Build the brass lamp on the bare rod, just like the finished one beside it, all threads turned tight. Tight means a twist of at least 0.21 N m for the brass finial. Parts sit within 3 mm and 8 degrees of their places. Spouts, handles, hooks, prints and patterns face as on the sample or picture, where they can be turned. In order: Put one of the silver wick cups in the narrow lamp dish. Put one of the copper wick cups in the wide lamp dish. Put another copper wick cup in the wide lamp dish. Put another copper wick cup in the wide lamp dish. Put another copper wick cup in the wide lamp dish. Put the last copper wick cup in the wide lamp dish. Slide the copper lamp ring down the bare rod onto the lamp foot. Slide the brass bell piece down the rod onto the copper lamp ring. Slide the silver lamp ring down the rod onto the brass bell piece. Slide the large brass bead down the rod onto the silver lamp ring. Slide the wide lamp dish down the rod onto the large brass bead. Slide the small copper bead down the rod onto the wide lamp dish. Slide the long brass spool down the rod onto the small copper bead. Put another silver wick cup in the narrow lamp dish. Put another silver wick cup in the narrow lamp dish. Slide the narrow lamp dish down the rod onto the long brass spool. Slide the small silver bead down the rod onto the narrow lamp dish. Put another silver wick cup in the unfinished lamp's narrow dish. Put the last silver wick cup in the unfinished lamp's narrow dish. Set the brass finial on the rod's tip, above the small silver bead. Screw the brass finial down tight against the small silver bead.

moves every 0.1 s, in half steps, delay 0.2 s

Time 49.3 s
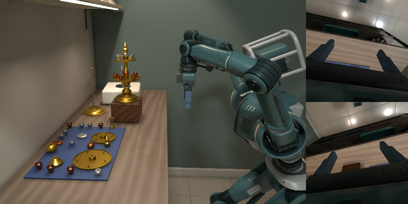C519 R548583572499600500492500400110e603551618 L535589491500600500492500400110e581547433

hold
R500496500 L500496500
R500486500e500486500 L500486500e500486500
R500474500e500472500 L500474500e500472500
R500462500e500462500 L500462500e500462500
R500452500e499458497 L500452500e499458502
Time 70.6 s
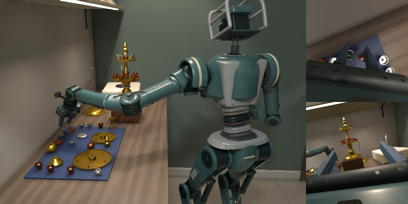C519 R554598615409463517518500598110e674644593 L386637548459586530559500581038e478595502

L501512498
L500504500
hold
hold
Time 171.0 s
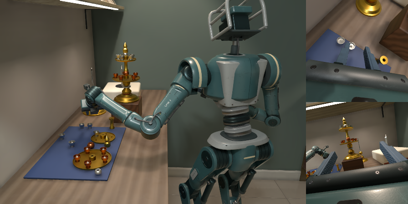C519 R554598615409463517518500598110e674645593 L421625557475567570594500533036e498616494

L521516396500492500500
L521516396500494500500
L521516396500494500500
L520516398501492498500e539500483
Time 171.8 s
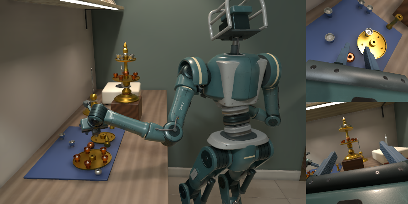C519 R554598615409463517518500598110e674644593 L431631512467567567590500544036e519619483

L519516404498494499500
L519520417498494499500
L513522442
L506524470500498500500e501506503
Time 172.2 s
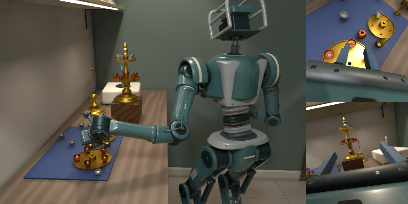C519 R554598615409463517518500598110e674644593 L435634491464567565587500548036e524615479

L499518491
L498510499
hold
hold
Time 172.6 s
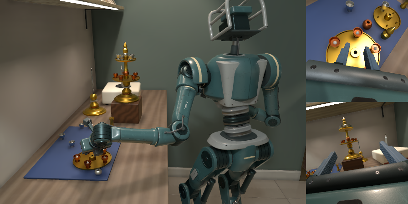C519 R554598615409463517518500598110e674645593 L436639484463567564587500550036e524616479

hold
L502506501
L502512501
L499520502
L499524502
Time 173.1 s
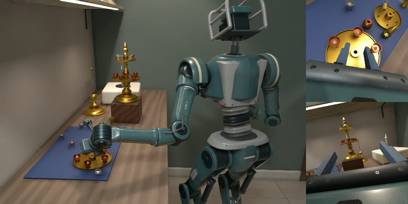C519 R554598615409463517518500598110e674645593 L437640485463567564587500550036e525616479

L500520500
L500514500
L500508500
hold
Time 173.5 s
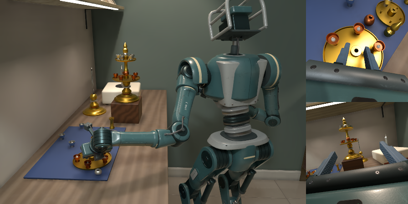C519 R554598615409463517518500598110e674645593 L436644485463567564587500550036e525617480

hold
L500500500500500500480
hold
hold
hold
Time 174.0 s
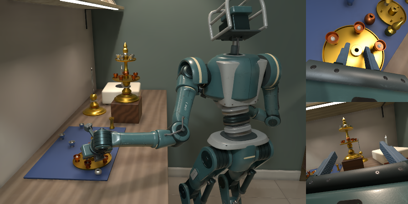C519 R554598615409463517518500598110e674645593 L436645485463567564587500550034e525617480

hold
hold
R500496500 L500496500
R500484500e501482498 L500484500e499486502
R500468500e501464498 L500466500e499468502
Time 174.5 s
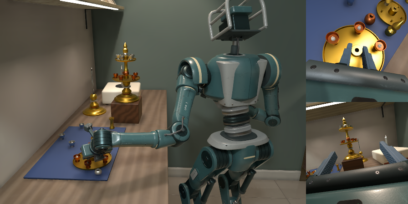C519 R554598615409463517519500598110e674645593 L436645485463567564587500550026e525617480

R502454501e500456500 L500448500e500456500
R502448501e497458507 L500440500e502454496
R500452500e498460506 L500444500e502456496
R500460500e500460500 L500454500e501458498
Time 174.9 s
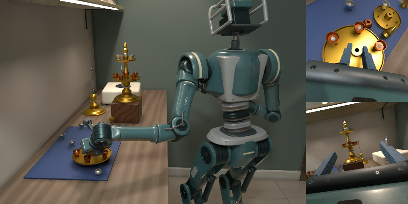C519 R554590615409463517518500598110e674639594 L436637485463567564587500550026e525612480

R502462501e501458498 L500460500e502460501
R502460501e500458500 L501458498e502460501
R502460501e500460500 L503456499e502460501
R500466500e502460496 L502460501e502462501
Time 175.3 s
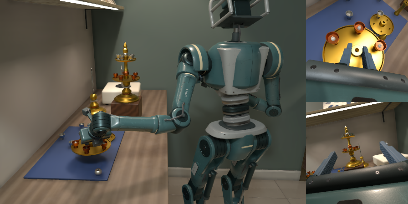C519 R554580615409463517518500598110e673630594 L436628485463567564587500550026e525602480

R500478500e504464491 L500474500e500468504
R500492500e503480493
Re502496496
hold
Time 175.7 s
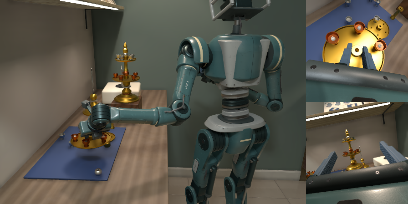C519 R554574615409463517518500598110e674622594 L436621485463567564587500550026e525594480

hold
hold
L503490508502498501500
L506488522
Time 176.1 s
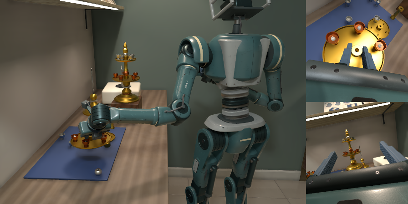C519 R554575615409463517519500598110e674621593 L436621485463567564587500550026e524594480

L514494546500496500500
L520500568500492500500
L520502588502490501500
L519502603502490501500e542544534
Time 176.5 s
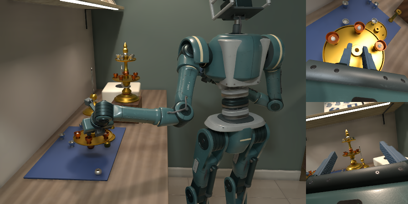C519 R554574615409463517518500598110e674621593 L438621492461567563585500552026e528596481

L514500609500488500500e532542537
L509496610500488500500e524536536
L503492609502488501500e512530535
L494490610502488501500e497528533
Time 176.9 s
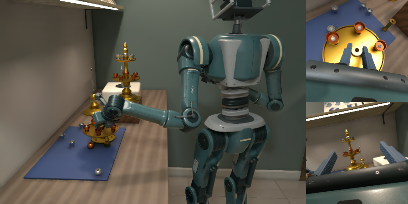C519 R554574615409463517519500598110e674621593 L441622513456568559580500560026e537605488

L486484609502488501500e480524533
L479478606502490501500e465520533
L471470603500492500500e448516533
L466464599500494500500
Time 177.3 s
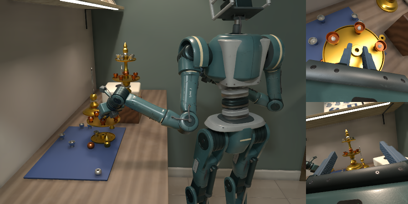C519 R554574615409463517519500598110e674621593 L439620537450567555574500567026e536611495

L462456595
L458450589
L455444585
L456438581501504503500e408476540
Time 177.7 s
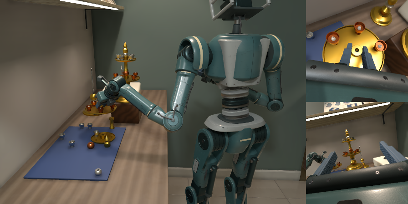C519 R554574615409463517519500598110e674621593 L431613558448567553571500570026e522613502

L458430578501508503500e408466540
L459424574502512501500e407454538
L464422572502514501500
L469420572499516502500
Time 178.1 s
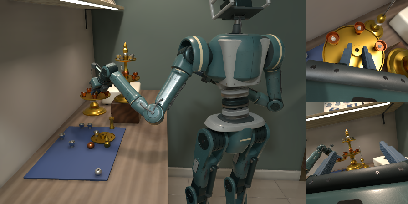C519 R554574615409463517519500598110e674621593 L421600576450567555574500567026e502608510

L472418575499520502500
L475418576502522501500
L482422577502522501500
L486430576502524501500
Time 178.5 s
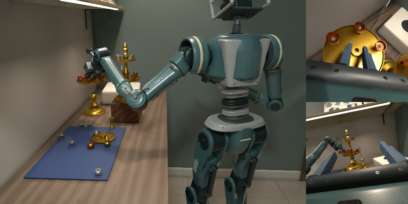C519 R554574615409463517519500598110e674621593 L414583592458567561582500557026e483594518

L491442570502522501500
L493456560502518501500
L495466556501518503500e477446525
L495474556502518501500
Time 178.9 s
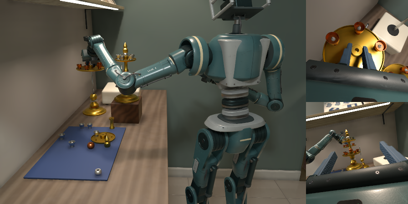C519 R554574615409463517519500598110e674621593 L411571608469568567590500543026e471576524

L493482555502516501500
L490490552502514501500
L488498556504516502500
L489504560502516501500
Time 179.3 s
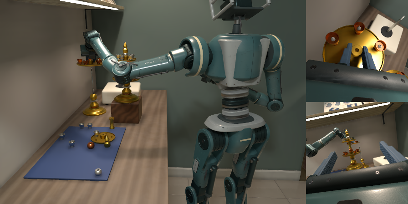C519 R554574615409463517519500598110e674621593 L409567620476568570595500532026e467565531

L488510562502516501500
L489510558502514501500
L496514537502510501500
L500516515
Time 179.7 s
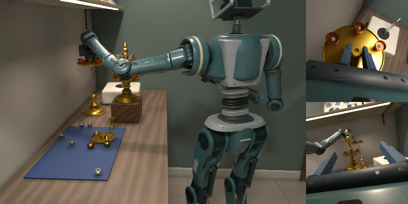C519 R554574615409463517519500598110e674621593 L406569632485567573598500521026e466565546

L501512503
hold
hold
hold
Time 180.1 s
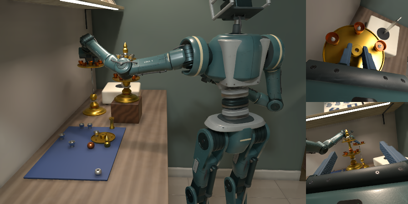C519 R554574615409463517518500598110e674621593 L405572636487567573598500518026e467565552

L503496499500500500500
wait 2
L504500500
L506504500
L503510499
L501512498
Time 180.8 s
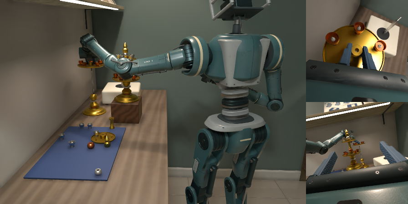C519 R554574615409463517518500598110e674621593 L406573636487567573598500518026e467565552

L501514498
L501510498
L500502500
hold
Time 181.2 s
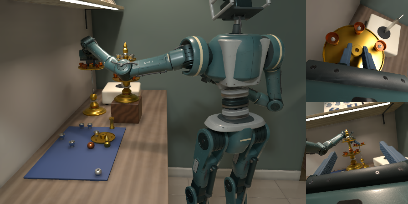C519 R554574615409463517518500598110e674621593 L406576636487567573598500518026e467567551

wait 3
L503496499
hold
hold
L503506499
L503514499
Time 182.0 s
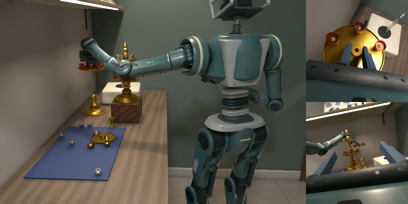C519 R554574615409463517518500598110e674621593 L406577636487567573598500518026e467567551

L501516498
L501512498
hold
hold
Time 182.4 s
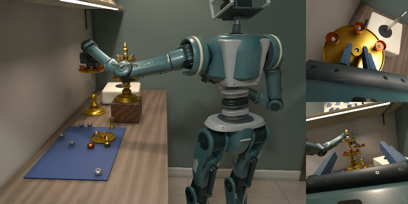C519 R554574615409463517518500598110e674621593 L406580636487567573598500518026e467568550

hold
L500486500
L500474500
L500478500
L501498498
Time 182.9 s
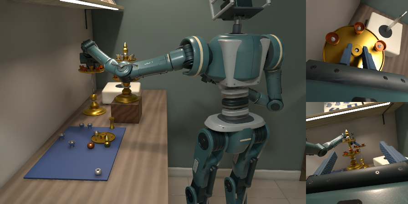C519 R554574615409463517518500598110e674621593 L406580636487567573598500518026e467568550

L501512498
L501514498
L500506500
hold
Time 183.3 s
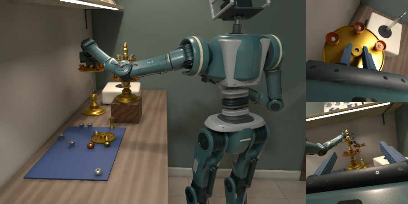C519 R554574615409463517518500598110e674621593 L406579636487567573598500518026e467568550

L503496499
hold
hold
L500506500
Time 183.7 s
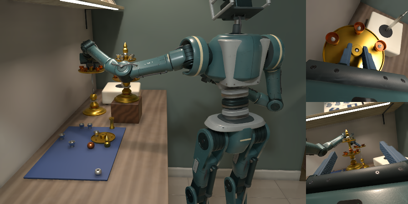C519 R554574615409463517518500598110e674621593 L406580636487567573598500518026e467568550

L500520500
L501546498
L501566498
L501582498500502500500e512536498
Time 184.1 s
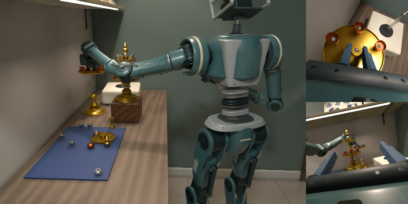C519 R554574615409463517518500598110e674621593 L406583636487567573598500518026e468569549

L500588500
L502588501
L501580498
L501560498
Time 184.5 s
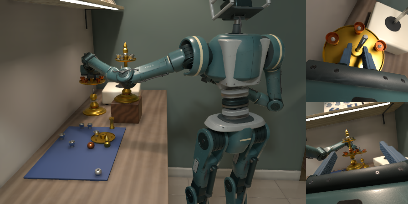C519 R554574615409463517518500598110e674621593 L406600636488567573599500517026e470576548

L501538498
L501522498
L501514498
hold
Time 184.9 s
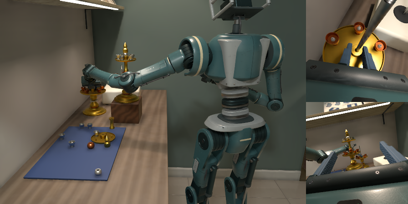C519 R554574615409463517518500598110e674621593 L406614636488567573599500517026e472581549

hold
hold
L500498500500502500510
hold
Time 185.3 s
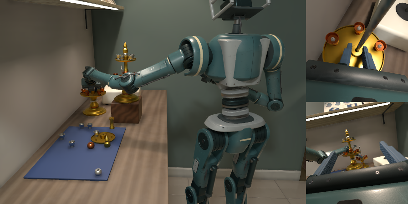C519 R554574615409463517518500598110e674621593 L406617635488567573599500517026e472582549

hold
hold
L502498496
L503488488
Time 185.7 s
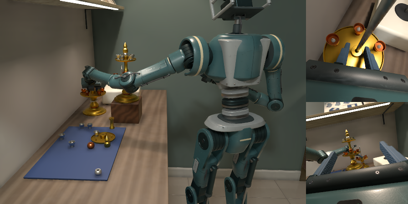C519 R554574615409463517518500598110e674621593 L406616636488567573599500516036e472581550

L504476474
L506464459
L510462444500498500507
L512470427e500492416
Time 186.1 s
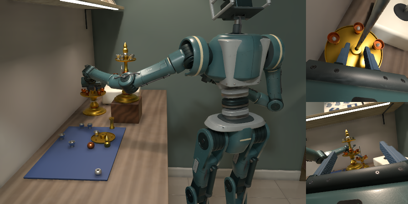C519 R554574615409463517518500598110e674621593 L406614633488567573599500516036e472581546

L515488422e507494414
L515506426500498500500e515502422
L516518424e520510428
L516524418501498498500e530520432
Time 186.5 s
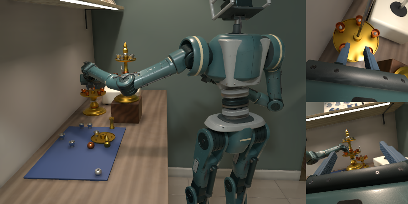C519 R554574615409463517518500598110e674621593 L409608618487567573598500517036e472579529

L518526408501496498500e540530434
L517528399e550538436
L518530393498496499500
L518532391498496499500
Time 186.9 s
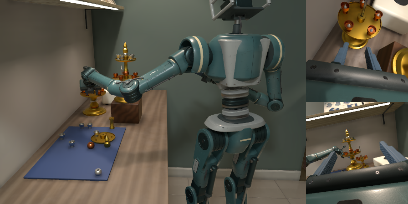C519 R554574615409463517518500598110e674621593 L413612598485567573598500520043e481585510

L520530392500496500500
L520532392500496500500
L520532392498496499500
L520532392498496499500
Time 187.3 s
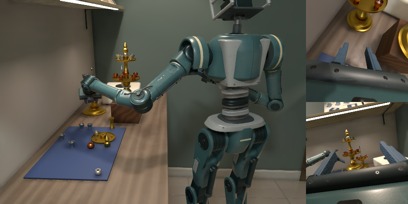C519 R554574615409463517518500598110e674621593 L416617578483567573597500523043e490590501

L521530394500496500500
L521530394500496500500
L519530394501496498500
L519530394501496498500
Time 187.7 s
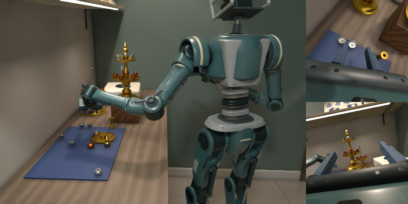C519 R554574615409463517518500598110e674621593 L421623554480567572597501526043e503594491

L519528394500496500500e538504481
L519528394500496500500e535502484
L518528402500496500500e525498486
L516530414498496499500e517496490
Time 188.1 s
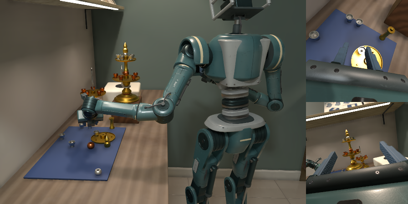C519 R554574615409463517518500598110e674621593 L426630528478567571596500529043e514595485

L511530440
L506530470500498500500
L502522490
hold
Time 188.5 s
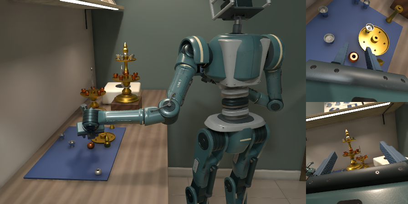C519 R554574615409463517518500598110e674621593 L429636512477567570595500531043e516595484

hold
hold
hold
hold
L498500499
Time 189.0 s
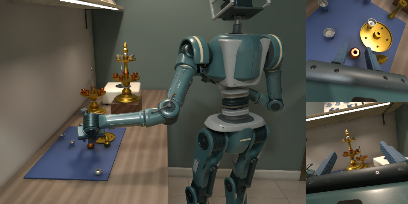C519 R554574615409463517518500598110e674621593 L429638511476567570595500532043e516595484

hold
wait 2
L499510502
L499518502
L499526502
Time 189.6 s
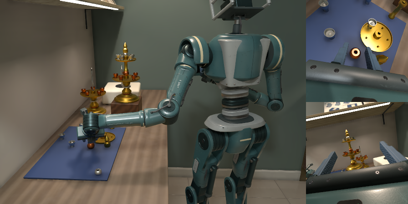C519 R554574615409463517518500598110e674621593 L429638511476567570595500532043e516595484

L500530500
L500528500
L500520500
L500510500
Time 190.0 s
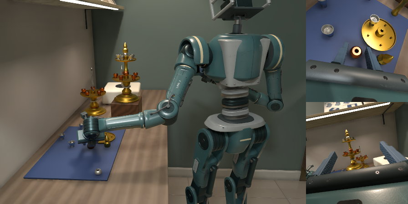C519 R554574615409463517518500598110e674621593 L429643511476567570595500532043e515596486

L500504500
hold
L500500500500500500479
hold
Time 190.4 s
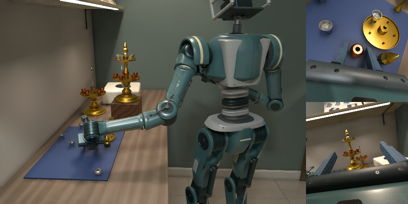C519 R554574615409463517518500598110e674621593 L429646511476567570595500532043e514597487

hold
hold
hold
hold
